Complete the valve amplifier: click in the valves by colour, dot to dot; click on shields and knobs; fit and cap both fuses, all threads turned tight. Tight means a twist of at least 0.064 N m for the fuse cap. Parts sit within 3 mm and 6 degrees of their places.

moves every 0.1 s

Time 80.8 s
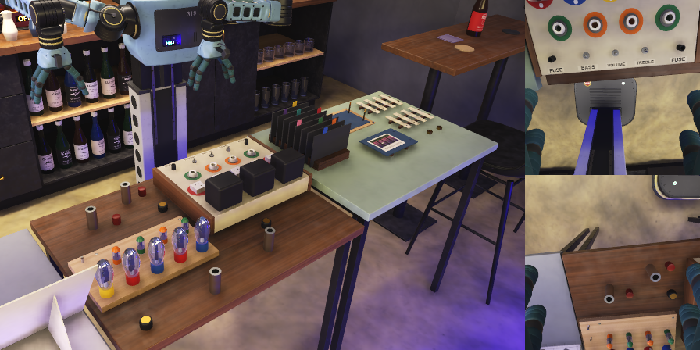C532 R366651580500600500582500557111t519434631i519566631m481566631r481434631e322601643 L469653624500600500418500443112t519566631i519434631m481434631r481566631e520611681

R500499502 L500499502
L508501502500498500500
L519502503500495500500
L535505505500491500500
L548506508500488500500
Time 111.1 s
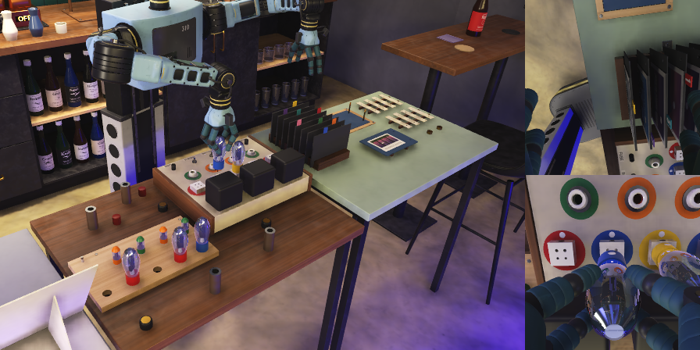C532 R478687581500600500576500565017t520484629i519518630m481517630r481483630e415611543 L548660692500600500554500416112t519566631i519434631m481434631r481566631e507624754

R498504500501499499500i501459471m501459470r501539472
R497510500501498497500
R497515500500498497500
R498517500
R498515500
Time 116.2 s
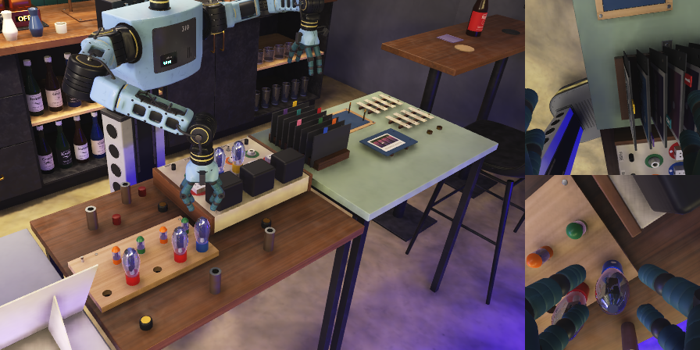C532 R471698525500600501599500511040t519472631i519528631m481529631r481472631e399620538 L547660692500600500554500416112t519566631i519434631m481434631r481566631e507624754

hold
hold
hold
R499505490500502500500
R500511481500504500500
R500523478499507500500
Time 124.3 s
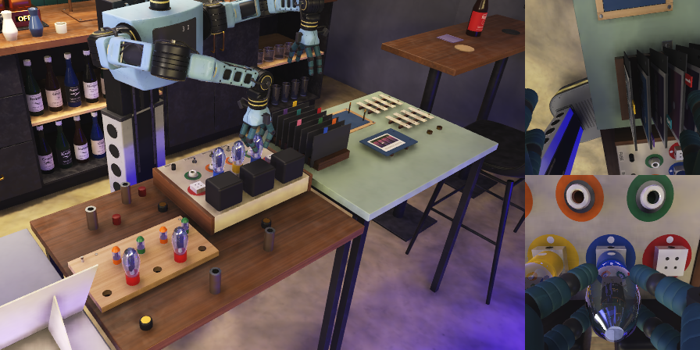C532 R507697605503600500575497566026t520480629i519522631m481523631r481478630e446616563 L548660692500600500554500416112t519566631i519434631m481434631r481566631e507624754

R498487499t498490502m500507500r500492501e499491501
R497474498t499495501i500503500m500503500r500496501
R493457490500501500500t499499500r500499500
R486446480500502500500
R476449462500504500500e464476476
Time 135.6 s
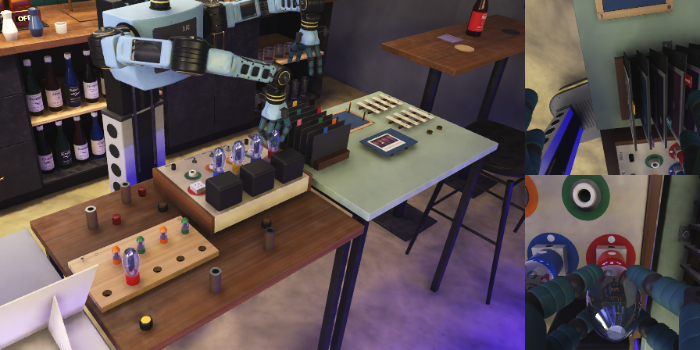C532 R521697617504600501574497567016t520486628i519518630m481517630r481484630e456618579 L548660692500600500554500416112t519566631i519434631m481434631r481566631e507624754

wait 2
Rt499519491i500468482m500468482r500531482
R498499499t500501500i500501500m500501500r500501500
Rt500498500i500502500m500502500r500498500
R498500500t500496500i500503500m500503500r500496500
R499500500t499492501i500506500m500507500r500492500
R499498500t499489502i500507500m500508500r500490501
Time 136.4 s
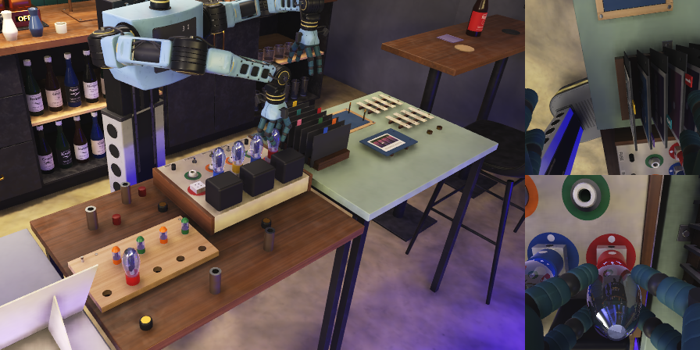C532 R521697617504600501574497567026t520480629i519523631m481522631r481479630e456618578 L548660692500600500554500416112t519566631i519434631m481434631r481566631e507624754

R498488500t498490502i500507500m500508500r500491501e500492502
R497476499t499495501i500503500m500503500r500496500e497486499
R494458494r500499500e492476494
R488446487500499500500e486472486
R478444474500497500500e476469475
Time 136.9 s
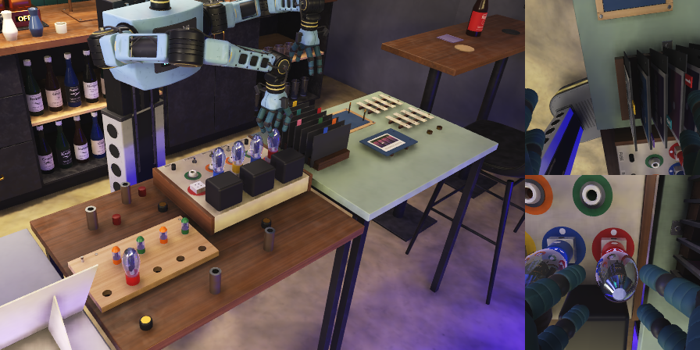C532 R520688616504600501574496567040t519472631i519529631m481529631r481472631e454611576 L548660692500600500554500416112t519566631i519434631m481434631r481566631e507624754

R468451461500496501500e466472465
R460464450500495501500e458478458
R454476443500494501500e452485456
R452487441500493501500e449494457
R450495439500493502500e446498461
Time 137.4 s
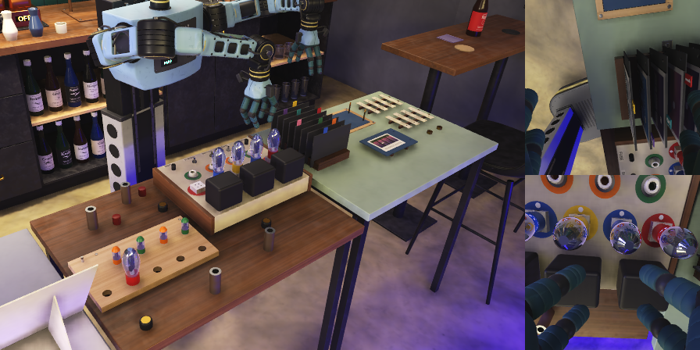C532 R505670595505600501568496573040t519472631i519529631m481529631r481472631e436601558 L548660692500600500554500416112t519566631i519434631m481434631r481566631e507624754

R450501439500493502500
R450505439499493502500
R450508439499492502500
R450511439499492502500e444512479
R450514439500493502500e444515483
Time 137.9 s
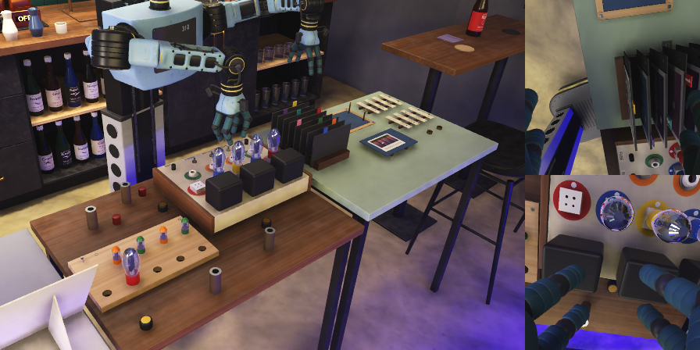C532 R488671571504600501561497579040t519472631i519529631m481529631r481472631e412605543 L548660692500600500554500416112t519566631i519434631m481434631r481566631e507624754

R450515440500493501500e446516488
R451517440499493501500e449517492
R451518440499492501500
R451519440499492502500
R451520440499492502500
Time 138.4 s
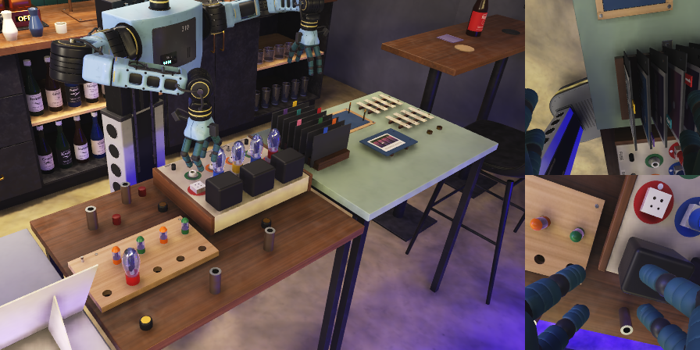C532 R467679542503600502551497586040t519472631i519529631m481529631r481472631e390612539 L547660692500600500554500416112t519566631i519434631m481434631r481566631e507624754

R451521441499493502500
R451522441499493501500
R451522441499493501500
R451523441498492501500
R451523441498493501500
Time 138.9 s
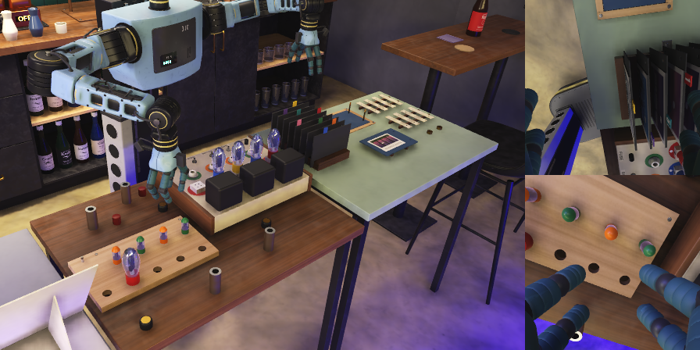C532 R450686519502600502542498591040t519472631i519529631m481529631r481472631e376620540 L547660692500600500554500416112t519566631i519434631m481434631r481566631e507624754

R451523441498493502500
R452522442499494502500
R453521444499495501500
R459517451
R466513460498498501500
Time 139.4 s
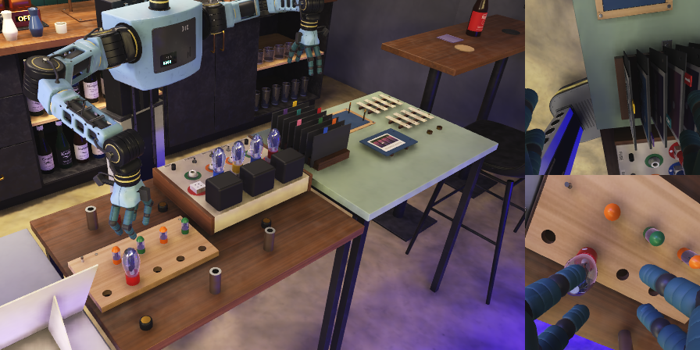C532 R430697492501600502534498594040t519472631i519529631m481529631r481472631e374624540 L547660692500600500554500416112t519566631i519434631m481434631r481566631e507624754

R478508475
R488504488498499501500
R495501496
hold
hold
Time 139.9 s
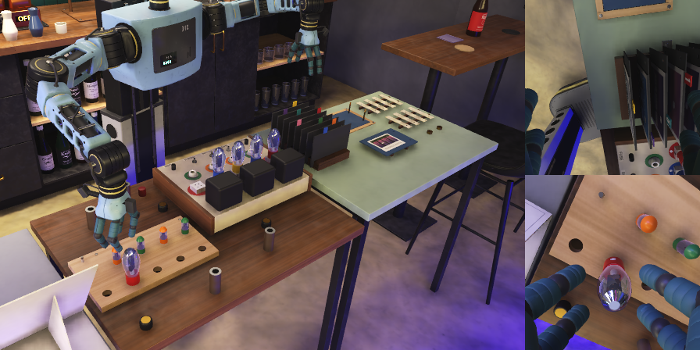C532 R425699485500600500532500595040t519472631i519529631m481529631r481472631e375625540 L547660692500600500554500416112t519566631i519434631m481434631r481566631e507624754

hold
hold
hold
R501500502
hold
R500499502
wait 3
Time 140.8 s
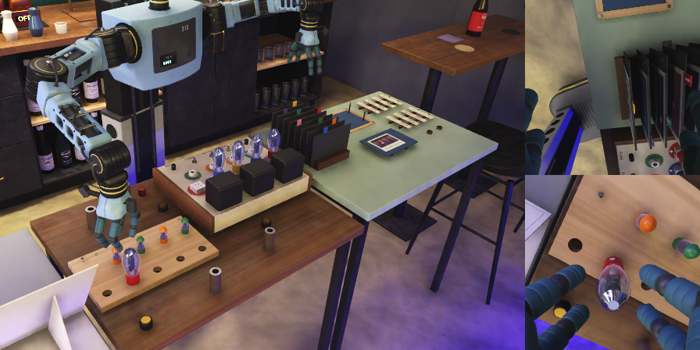C532 R425699485500600500532500595040t519472631i519529631m481529631r481472631e375625540 L547660692500600500554500416112t519566631i519434631m481434631r481566631e507624754

R508505498500498500500
R516512495500497500500e524499494
R520523494500495500500e531502492
R517532495500494500500e530506493
R510533497
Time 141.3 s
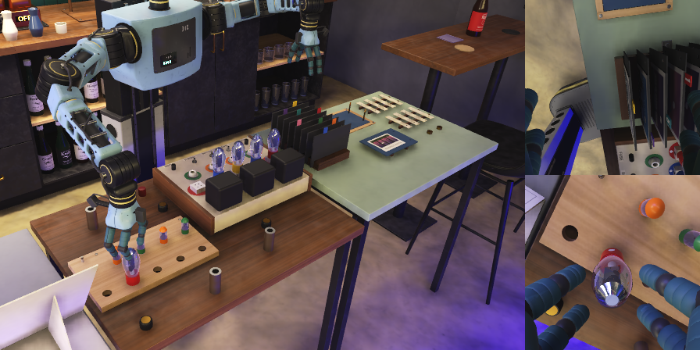C532 R431705483500600500527500596040t519472631i519529631m481529631r481472631e384625538 L548660692500600500554500416112t519566631i519434631m481434631r481566631e508624754

R503529499
R500519501
hold
hold
hold
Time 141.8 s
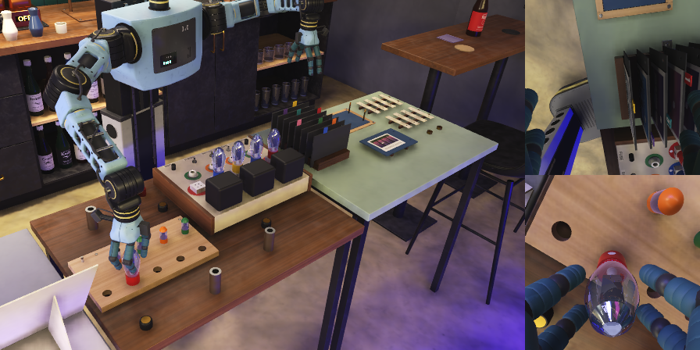C532 R432713483500600500526500597040t519472631i519529631m481529631r481472631e388628538 L547660692500600500554500416112t519566631i519434631m481434631r481566631e507624754

hold
R499499500500499500500t500511500i500489500m500488500r500511500
R499500500
Rt500512500i500489500m500488500r500512500
R500501501t500502500i500495500m500498500r500504500
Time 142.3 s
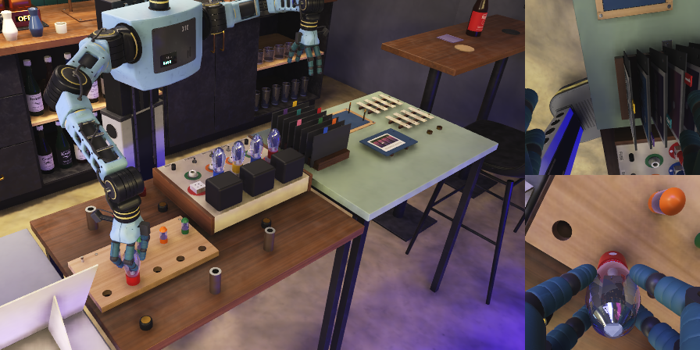C532 R432713483500600500525500597024t519481632i519521632m481520632r481481632e388628538 L547660692500600500554500416112t519566631i519434631m481434631r481566631e507624754

R500500501t500515493i500476489m500475488r500523489
R500498501t500530482i500456469m500455468r500543469
R499489501t499539471i500448450m500448449r500551450
R500477502t499537474i500449452m500449451r500550452
R503462510500501500500t498535475r500549453
R509451519500502500500
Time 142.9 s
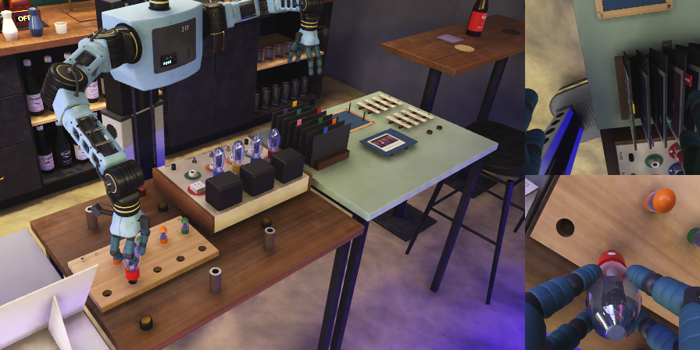C532 R433708484500600500525500597017t520485629i519518630m481517630r481484630e385626538 L547660692500600500554500416112t519566631i519434631m481434631r481566631e507624754

R518451534500506500500t498534476
R526457546500509500500
R530464556500512500500e485489505
R531467560500513500500e489490504
R529468563501514500500e493491503
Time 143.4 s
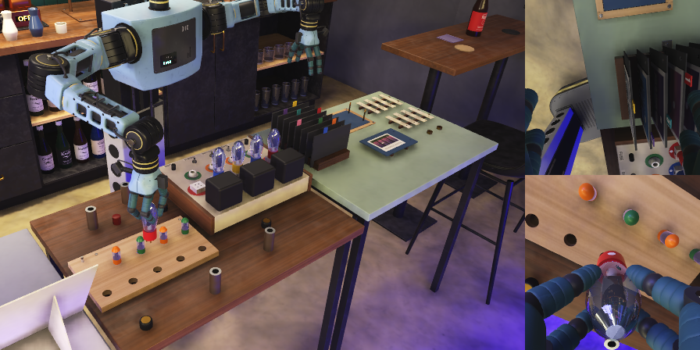C532 R442690502500600499537501593017t520485629i519518630m481517630r481484630e376621540 L547660692500600500554500416112t519566631i519434631m481434631r481566631e508624754

R526468564501515500500e496492502
R522468565501515500500e499493501
R520469567501515500500e500491501
R518474569502515500500
R517481571502515500500
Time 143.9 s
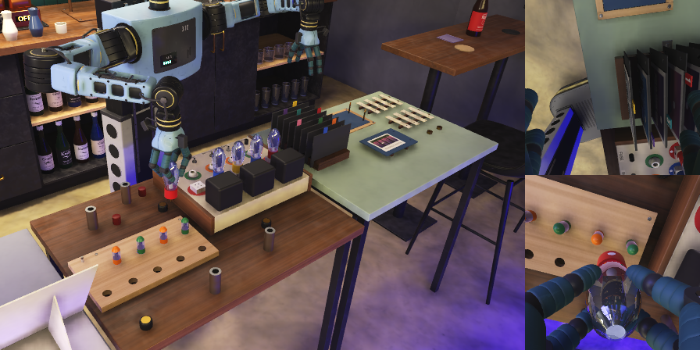C532 R451677530500600499557501582017t520485629i519518630m481517630r481484630e375618541 L547660692500600500554500416112t519566631i519434631m481434631r481566631e508624754

R516494571502515500500
R518508570501515500500
R520522566501514500500
R522531561501512500500e539492493
R522530551502509499500e541494495
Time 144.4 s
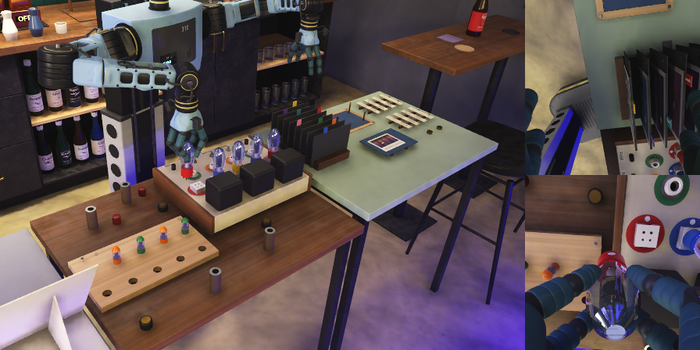C532 R459681558500600499573501569017t520485629i519518630m481517630r481484630e386614539 L547660692500600500554500416112t519566631i519434631m481434631r481566631e508624754

R520524539502506499500e537495497
R513515525
hold
hold
Rt498534477i500450451
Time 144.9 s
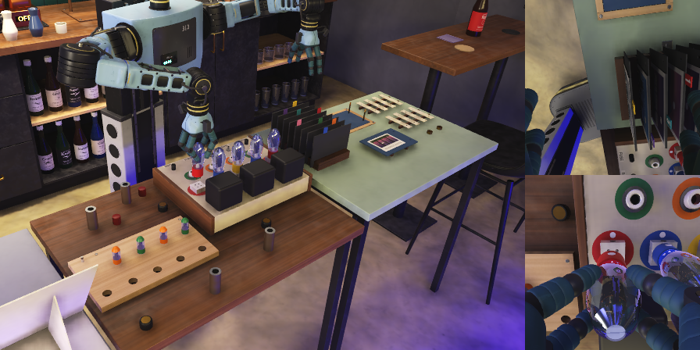C532 R464687569500600500576500565017t520485629i519518630m481517630r481484630e396613539 L548660692500600500554500416112t519566631i519434631m481434631r481566631e507624754

hold
hold
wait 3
R499499499
hold
hold
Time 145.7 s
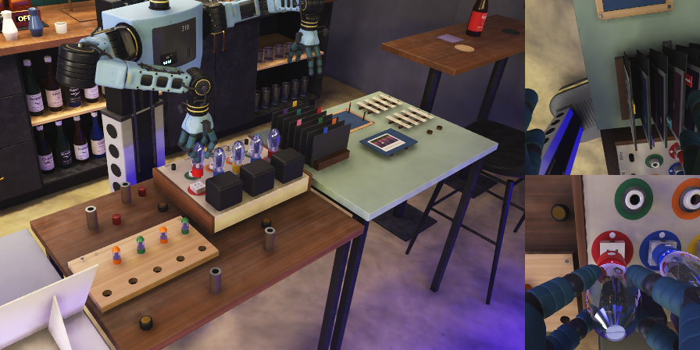C532 R464687569500600500576500565017t520484629i519518630m481517630r481484630e396613539 L547660692500600500554500416112t519566631i519434631m481434631r481566631e507624754

hold
R498507501500498498500
R497514501500497496500
R497518501
R498516500
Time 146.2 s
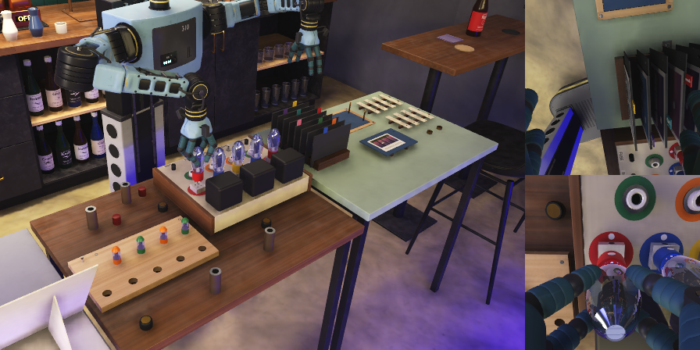C532 R464691569503600501574497567017t520484629i519518630m481517630r481484630e394615538 L548660692500600500554500416112t519566631i519434631m481434631r481566631e507624754

R499514500500499499500
R499511500
hold
hold
hold
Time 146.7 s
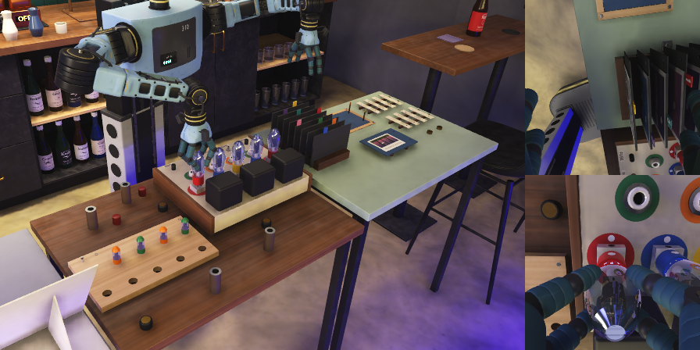C532 R464694569504600500574497567017t520484629i519518630m481517630r481484630e395617538 L547660692500600500554500416112t519566631i519434631m481434631r481566631e507624754

hold
R499507500
R499511500
R498514500
R498515500
Rt499535475i500450453m500450452
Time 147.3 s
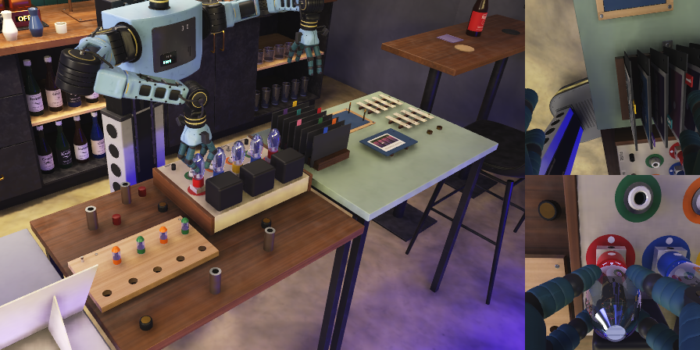C532 R464696569504600500574497567017t520485629i519518630m481517630r481484630e396618538 L547660692500600500554500416112t519566631i519434631m481434631r481566631e508624754

hold
R498510500
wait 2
R498504500
R498499501500500500500
R498498501
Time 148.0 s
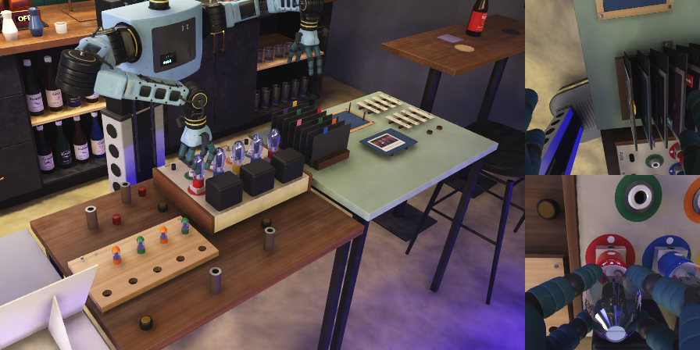C532 R464697569504600500574497567016t521485628i519518630m481517630r481484630e395618538 L548660692500600500554500416112t519566631i519434631m481434631r481566631e508624754

hold
R498498501
hold
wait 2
R498499501t499519491i500468482m500468482r500531482
Rt500499500i500500499m500499500r500499500
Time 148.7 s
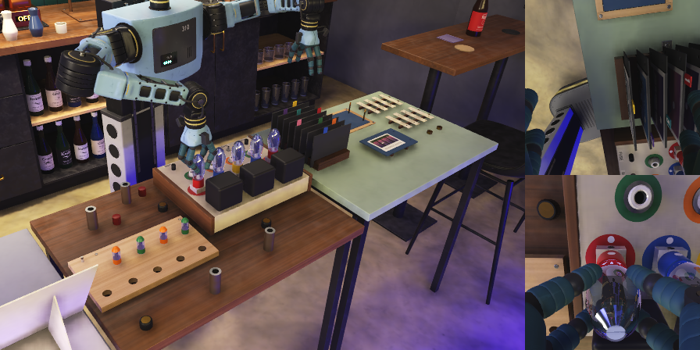C532 R464697569504600500574496567017t521485628i519519630m481517630r481483630e395618538 L548660692500600500554500416112t519566631i519434631m481434631r481566631e507624754

R499500501t500498500i500502500m500502500r500498500
Rt500497500i500504500m500504500r500497500
Rt499493501i500506500m500508500r500493500
R499498500t499490502i500508501m500509500r500491501
R499490500t498489502i500506501m500508500r500490501e499493501
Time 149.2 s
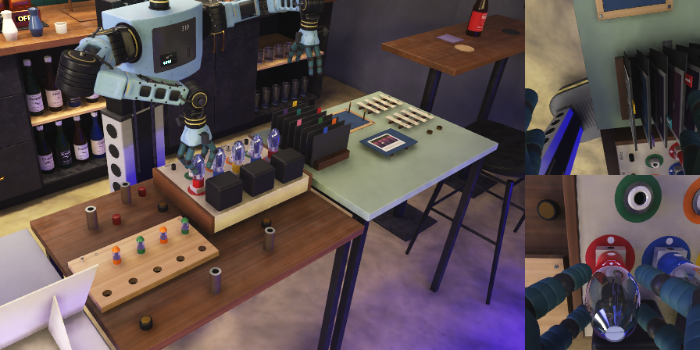C532 R464697569504600500574497567035t520475630i519526631m481526631r481475630e395618538 L547660692500600500554500416112t519566631i519434631m481434631r481566631e507624754

R498479500t498495501i500503501m500504500r500495501
R492464503499503500500m500501500r500499500
R486454502499506500500
R482459486498511499500r500501500
R482472465497516499500
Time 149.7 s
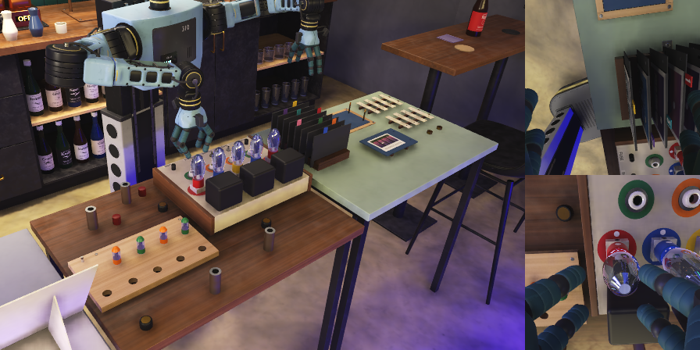C532 R460682567505600498579497561040t518472631i519528631m481529631r481472631e388614539 L548660692500600500554500416112t519566631i519434631m481434631r481566631e507624754

R486496449496519499500
R490518442496521500500e483509502
R494536444495521500500
R497547449495521500500
R497554457495520500500
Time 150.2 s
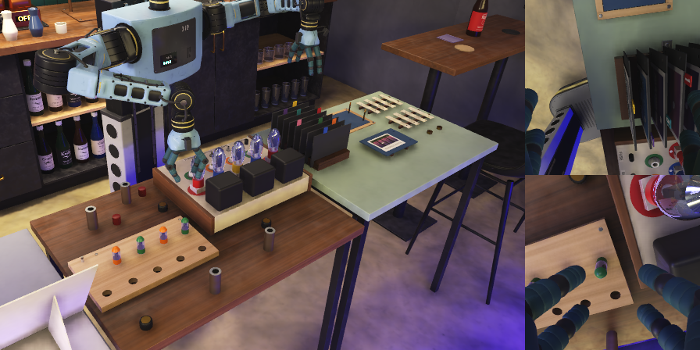C532 R458692544504600492594499535040t518472631i519528631m481529631r481472631e381618539 L548660692500600500554500416112t519566631i519434631m481434631r481566631e508624754

R497557465495519500500e513519495
R497553475495515500500e514517496 Le500499500
R497544484496510500500
R498529492
hold
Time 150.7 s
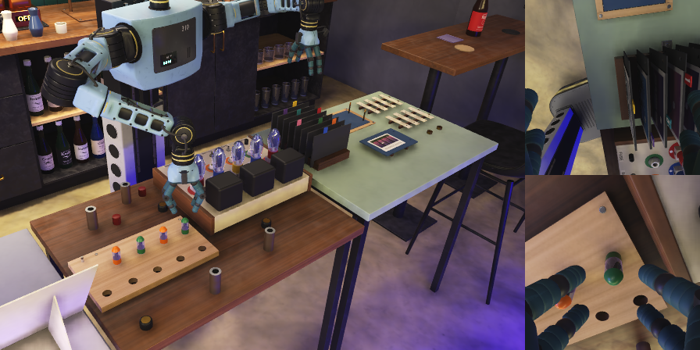C532 R457711535502599486598501519040t518472631i519528631m481529631r481472631e387624538 L548660692500600500554500416112t519566631i519434631m481434631r481566631e507624754

hold
hold
hold
R500503493
R502507486
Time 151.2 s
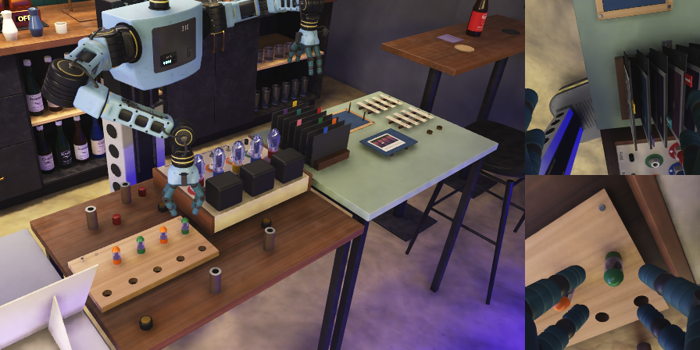C532 R458712534502599486598500519040t518472631i519528631m481529631r481472631e387624538 L547660692500600500554500416112t519566631i519434631m481434631r481566631e507624754

R502516482500501499500
R502523483
R501525488
R500522494500500500500
R500514498
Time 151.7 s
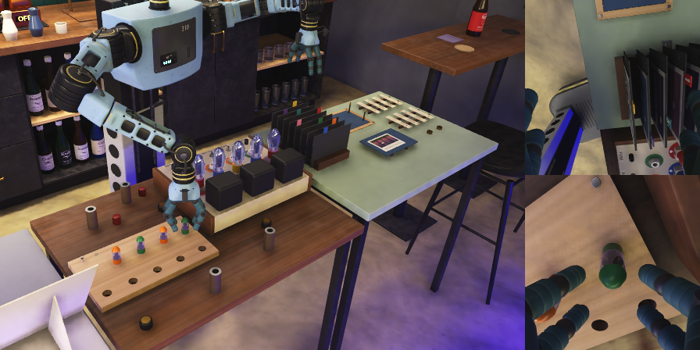C532 R459721529502599487598500518040t518472631i519528631m481529631r481472631e391627538 L547660692500600500554500416112t519566631i519434631m481434631r481566631e507624754

hold
hold
hold
R499500501t500505500i500494500m500495500r500506500
Rt500511500i500488500m500489500r500512500
R499501501t500511500i500488500m500489500r500512500
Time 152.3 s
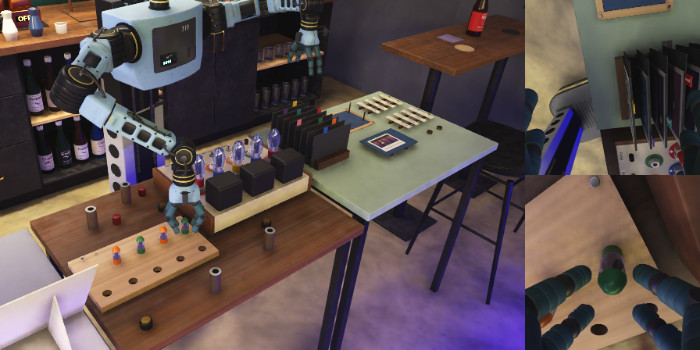C532 R459722529502599486598500518031t518476631i519524631m481525631r481477631e392628538 L547660692500600500554500416112t519566631i519434631m481434631r481566631e507624754

Rt500511500i500487500m500489500r500512500
Rt500504500i500494500m500490500r500505500
R499497500t500499500i500500499m500496500r500505500
R499488500i500500499m500496500
R499475501t500514494i500477490m500483492r500519491
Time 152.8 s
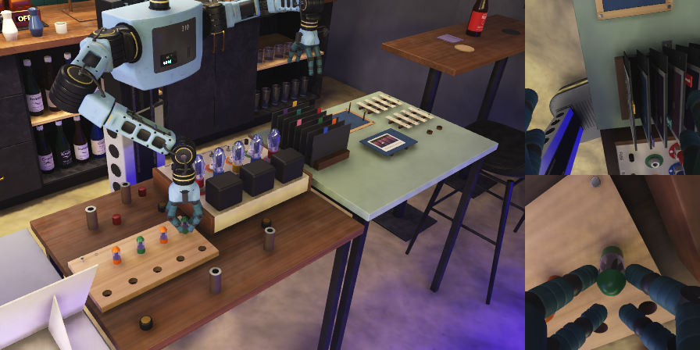C532 R459721529502599486598500518019t518482631i519517631m481513631r481488631e391628538 L547660692500600500554500416112t519566631i519434631m481434631r481566631e507624754

R501456504500499499500t500528486i500460475m500466477r500535476
R503441509500498500500t500535478i500451459m500459463r500541462
R508432518500496500500m500463466r500536466
R513431527500494501500m500464467r500536467
R518435537500492501500e507480500
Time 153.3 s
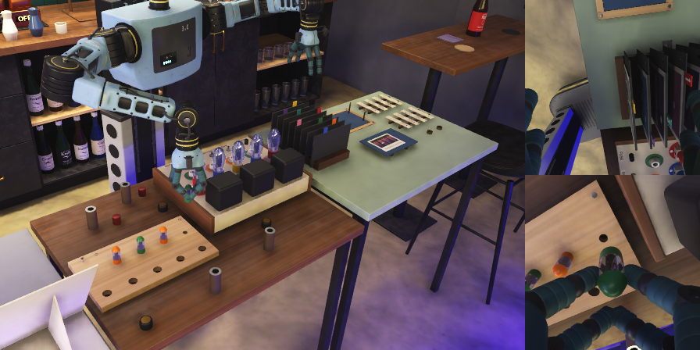C532 R462695535504599486597499523013t518485630i519514631m481505627r481496627e386622538 L547660692500600500554500416112t519566631i519434631m481434631r481566631e507624754

R522441545500491501500t501533480m500464468e518477500
R526449553500490500500e527477500
R529456559500490500500e537475502
R531463563501490500500
R533470566501490500500
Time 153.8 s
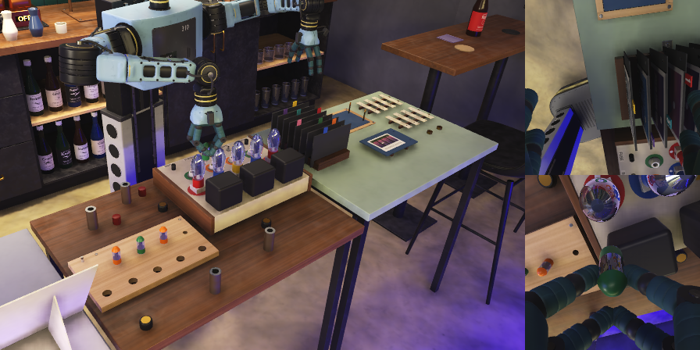C532 R473675559506599486593500536013t519485630i519514631m481505627r481496627e397612539 L547660692500600500554500416112t519566631i519434631m481434631r481566631e507624754

R534478569501490500500
R535485570501490500500
R535492571501490500500e563487521
R535498572501490500500e564489527
R535506572501490500500e564494532
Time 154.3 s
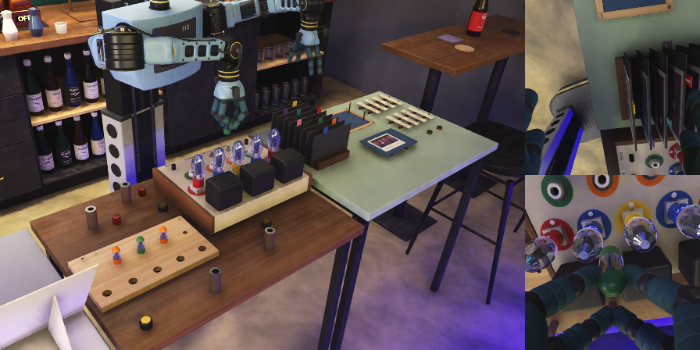C532 R487670588507599487587501549013t519485630i519514631m481505627r481496627e421605547 L548660692500600500554500416112t519566631i519434631m481434631r481566631e507624754

R535514571501489499500e562501536
R534524568501489499500
R531532564501490499500
R528543559501491499500
R524550551501492499500
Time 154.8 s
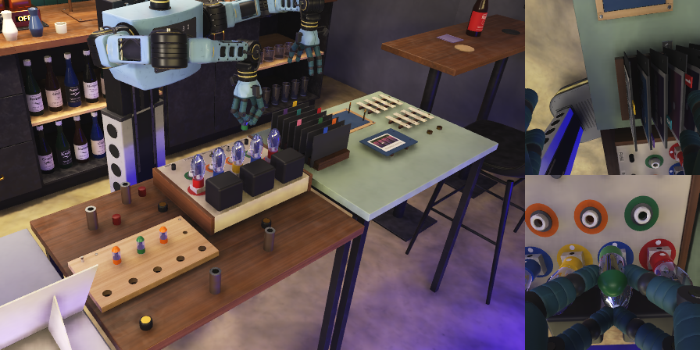C532 R500683616508599488579501561013t519485630i519514631m481505627r481496627e445609564 L548660692500600500554500416112t519566631i519434631m481434631r481566631e507624754

R518551540501494499500e532526534
R512546527501496499500e522525525
R506531515e512516515
hold
hold
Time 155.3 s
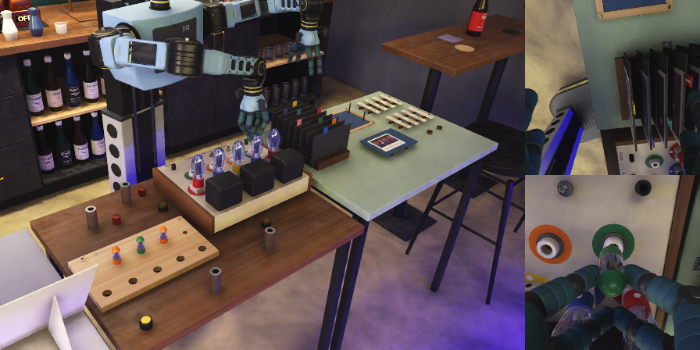C532 R505697625508599489577500564013t519485630i519514631m481505627r481496627e454618574 L548660692500600500554500416112t519566631i519434631m481434631r481566631e508624754

hold
hold
R502507497501500498500t499532480i501452458
R504514494501500497500
R504518493501500497500
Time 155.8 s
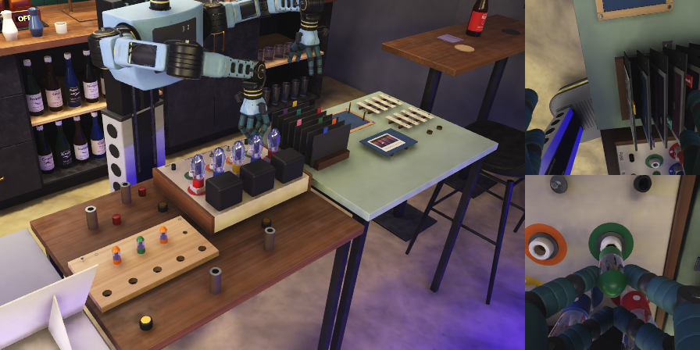C532 R505699624510599490576499564013t518485630i519514631m481505627r481496627e454619574 L548660692500600500554500416112t519566631i519434631m481434631r481566631e508624754

R502518495
R500516498
R499513500
R499510500500500499500
R499511500
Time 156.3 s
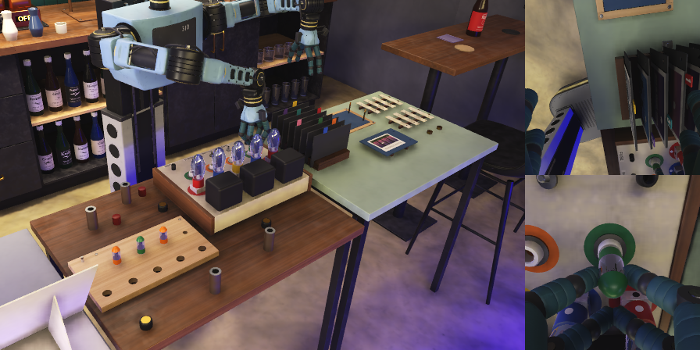C532 R506705624512599491576497564013t518485629i519514631m481505627r481496627e454623573 L547660692500600500554500416112t519566631i519434631m481434631r481566631e508624754

R499512499
R499513499
Rt501533480i500453460
hold
hold
